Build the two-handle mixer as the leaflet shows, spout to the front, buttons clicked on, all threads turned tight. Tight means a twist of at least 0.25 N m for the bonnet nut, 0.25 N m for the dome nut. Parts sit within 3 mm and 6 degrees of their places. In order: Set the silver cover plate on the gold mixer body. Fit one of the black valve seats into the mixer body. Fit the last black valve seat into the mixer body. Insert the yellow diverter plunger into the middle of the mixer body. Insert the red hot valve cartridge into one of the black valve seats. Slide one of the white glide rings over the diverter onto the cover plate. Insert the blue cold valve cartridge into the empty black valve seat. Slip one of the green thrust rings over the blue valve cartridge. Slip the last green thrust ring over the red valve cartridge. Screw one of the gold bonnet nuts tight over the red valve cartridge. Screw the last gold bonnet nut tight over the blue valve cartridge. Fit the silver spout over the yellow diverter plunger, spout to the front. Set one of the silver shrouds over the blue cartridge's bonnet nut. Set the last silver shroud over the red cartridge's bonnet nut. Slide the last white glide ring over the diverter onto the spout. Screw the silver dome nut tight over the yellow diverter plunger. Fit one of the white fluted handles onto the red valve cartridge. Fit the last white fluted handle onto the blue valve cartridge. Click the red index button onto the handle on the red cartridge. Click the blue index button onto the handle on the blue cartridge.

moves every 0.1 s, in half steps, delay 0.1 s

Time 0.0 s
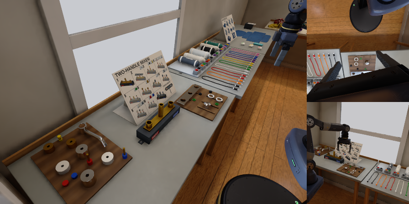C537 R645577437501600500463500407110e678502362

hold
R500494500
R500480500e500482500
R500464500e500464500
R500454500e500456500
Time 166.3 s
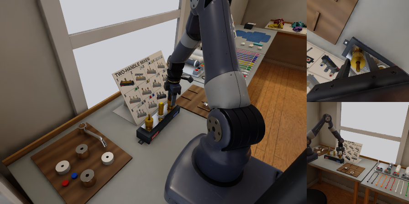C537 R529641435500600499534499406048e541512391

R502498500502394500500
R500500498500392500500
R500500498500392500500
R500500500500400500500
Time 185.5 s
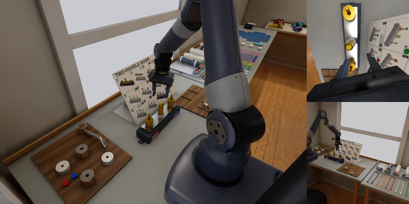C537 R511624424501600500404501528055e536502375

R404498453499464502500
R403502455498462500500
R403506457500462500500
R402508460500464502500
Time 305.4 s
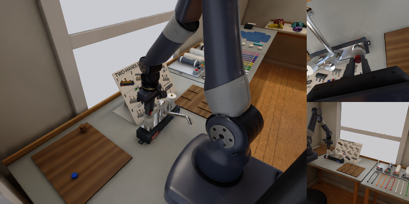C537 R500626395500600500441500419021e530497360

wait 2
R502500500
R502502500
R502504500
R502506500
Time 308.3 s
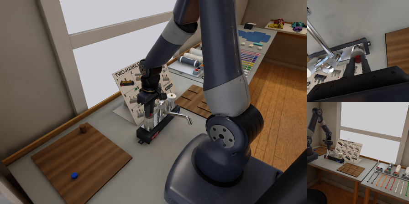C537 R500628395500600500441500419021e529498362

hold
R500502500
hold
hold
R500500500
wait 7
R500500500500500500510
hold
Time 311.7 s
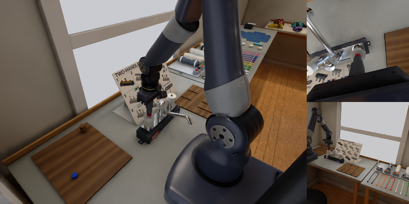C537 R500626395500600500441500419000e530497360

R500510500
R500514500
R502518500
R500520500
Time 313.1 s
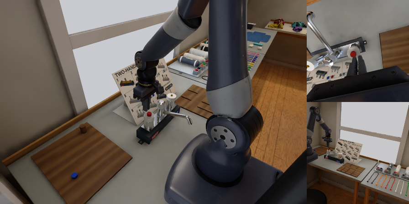C537 R495619391501600500441500419010e532494355

R423512436
R423520436
R425524438
R425528436
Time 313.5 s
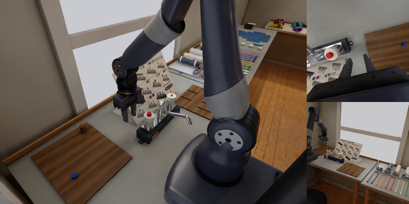C537 R478621377501600500441501419036e523496350

R425530438
R428534439
R428536439
R428538439
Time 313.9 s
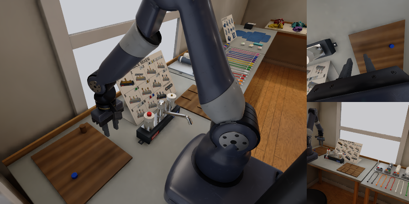C537 R461628364501600500441501419036e509502347

R431540443
R431544443
R433546442
R435548444
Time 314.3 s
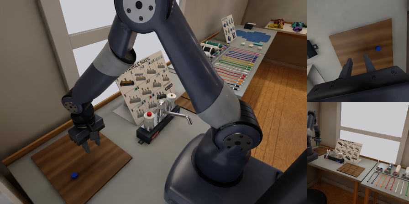C537 R445637351501600500441501419036e496512341

R440550448
R453548460
R464544472
R480534484
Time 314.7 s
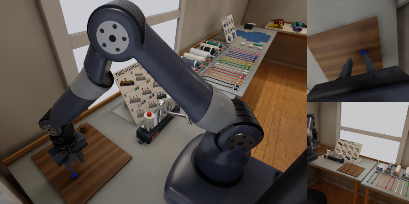C537 R432648340501600501441501419036e484523335

R492522492
R500510498
hold
hold
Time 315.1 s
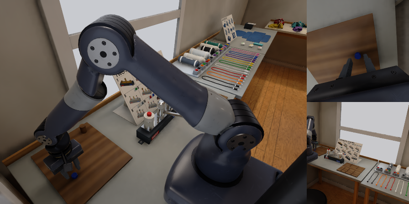C537 R429654337501600500441501419036e480529334

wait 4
R504498501
hold
hold
hold
R502510500
R502522500
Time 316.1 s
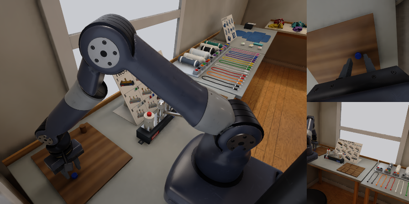C537 R429654337501600500441501419036e480528334

R502524500
R502520501
R502514501
R502508501
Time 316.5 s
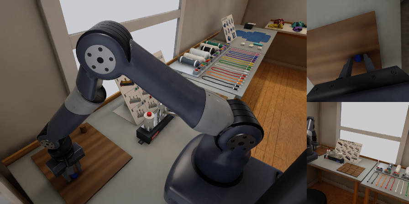C537 R429659337501600500441501419036e478532334

R502502500
hold
R502498500500500500474
hold
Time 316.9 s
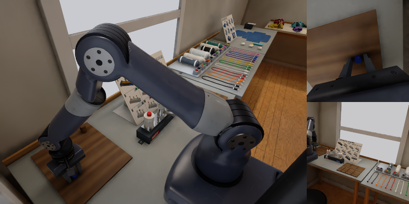C537 R429660337501600500441501419036e478533334

hold
hold
hold
hold
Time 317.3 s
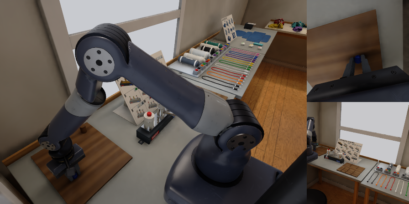C537 R429660337501600500441501419021e478533334

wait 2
R502484501
R505464503
R513444513
R526430525
R545432541
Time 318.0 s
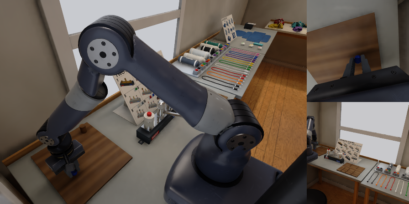C537 R430653338501600500441501419021e481527335

R559440556500500500500
R565448565
R569456566
R572460567
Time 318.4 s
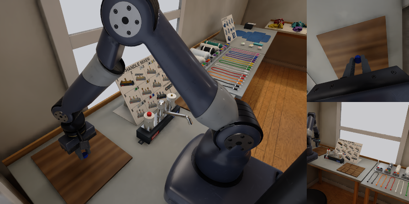C537 R441640349500600500441500419021e492514341

R572464569
R573468571
R572470569
R572472569
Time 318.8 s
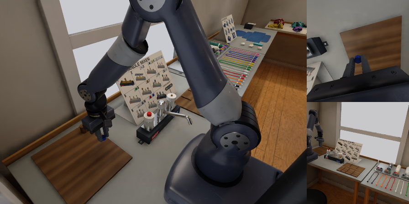C537 R457632364500600500441500419021e505506348

R573474571
R573476573
R575476573
R573478571
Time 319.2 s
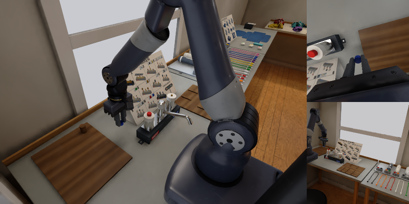C537 R473626380500600500441500419021e516500354

R573480571
R573482571
R575482573
R575484573
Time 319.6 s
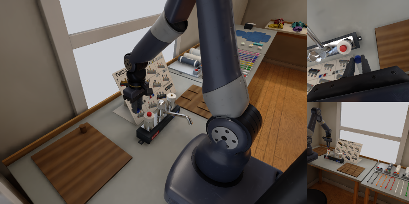C537 R489622395500600499441500419021e527497359

R573488571
R573490573
R573492573
R573494571
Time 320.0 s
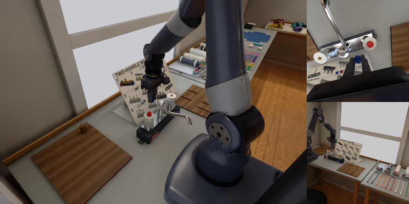C537 R505619411500600499441500419021e535497364

R573498573
R573504571
R569512566
R553522551
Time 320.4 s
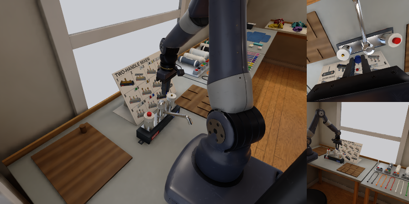C537 R521619427500600499441499419021e541499372

R537530536
R519528520
R506522507
R500512498
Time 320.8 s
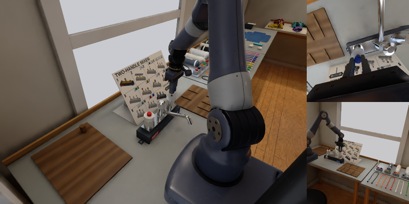C537 R530624435500600499441500419021e544504380

hold
hold
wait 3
R498500499
hold
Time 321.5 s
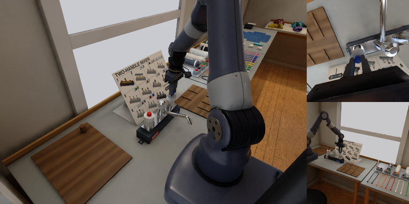C537 R530626435500600500441500419021e543504381

hold
hold
hold
R501502498
R501504498
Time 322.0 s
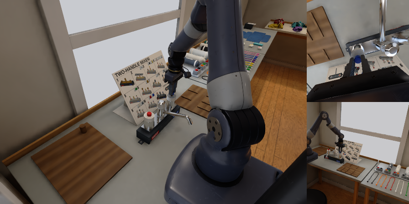C537 R529626435500600500441500419021e543504381

R502504500
R500504500
R500504498
R500506498
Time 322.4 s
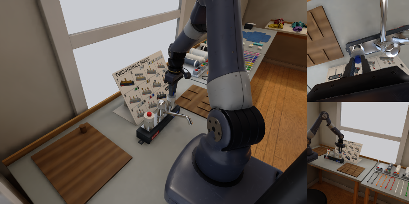C537 R529627435500600500441500419021e543505382

R502506500
R500504500
R500504500
hold
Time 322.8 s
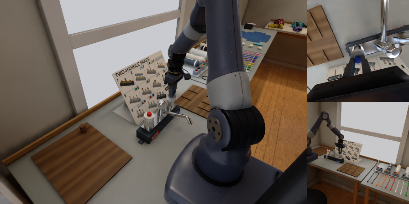C537 R529629435500600500441500419021e543505383

hold
R500500500
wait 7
R500500500500500500510
R500500500500500500509
hold
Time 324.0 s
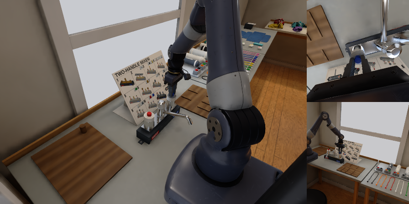C537 R529629435501600500441500419025e543505383

hold
R501496498
R501492498
R501486498
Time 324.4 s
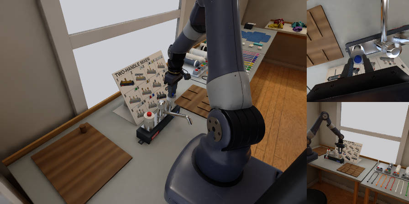C537 R529628435501600500441500419030e543505383

R500484498
R500486500
R500492500
hold
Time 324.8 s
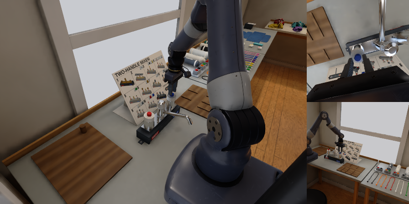C537 R529625435501600500441500419030e543504381

R500498500500500500470
hold
R501500498
R501500498
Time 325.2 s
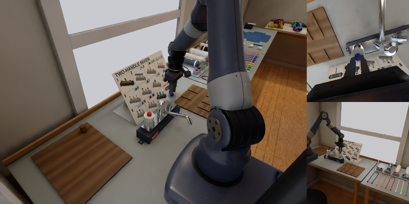C537 R529625435501600499441500419012e543504381

hold
hold
hold
R500502500
R500506500
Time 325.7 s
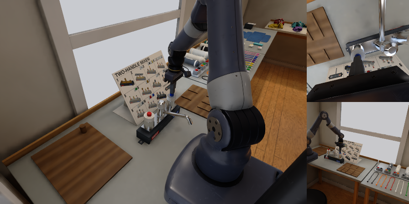C537 R529625435501600499441500419000e543504381

R500510498
R501510498
R501510498
R501514498
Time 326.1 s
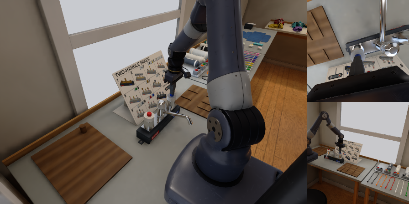C537 R529626435500600500441500419000e543504382

R501518498
R501524498
hold
hold
R501510498
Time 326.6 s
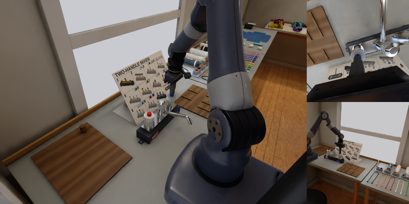C537 R529627435500600500441500419000e543505382

R501494498
R501466494
R502436489500500500540
R501420479500500502540
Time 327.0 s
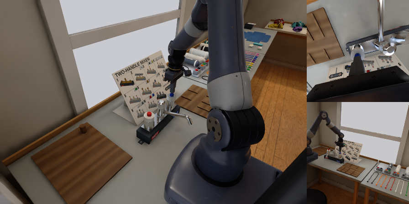C537 R529622435501600499441500419000e543503380

R501416471500500500540
R502420467500500500540
R502426465500500500540
R501440469500500500540
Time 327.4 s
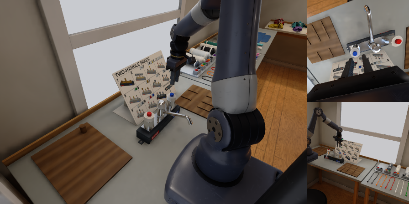C537 R530604428500600500441500419032e547495366

R500454473500500500540
R499476480498500500535
R501492487
R501500496
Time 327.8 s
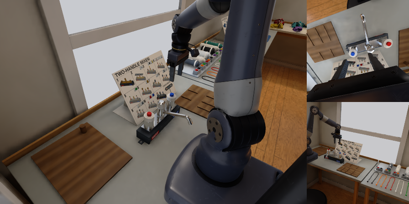C537 R529596423500600500441500419068e549491356

hold
hold
hold
hold
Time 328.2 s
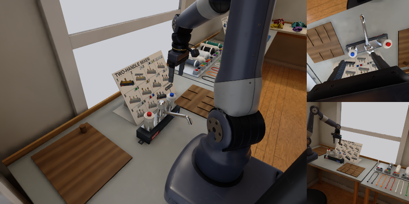C537 R530596423500600499441500419080e549491355

hold
hold
hold
hold
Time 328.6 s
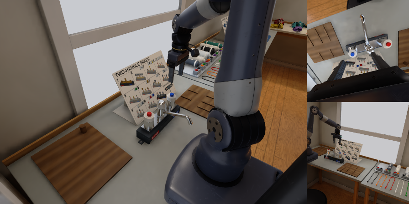C537 R530596423500600499441500419080e549491356

hold
hold
hold
hold
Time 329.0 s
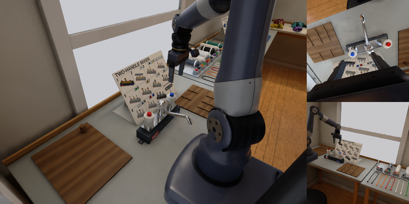C537 R530596423500600499441500419080e549491356

done
